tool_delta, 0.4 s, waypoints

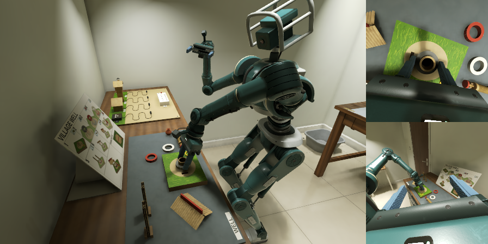R 80 161 1073, -33 7 -94, -93 -20 31, 110. L -10 516 610, -33 94 -11, -33 0 95, 57. Base. Camera 1409, -1 48 88, 100 2 0

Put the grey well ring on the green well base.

R500500500 L497500506500500500496 B500500500
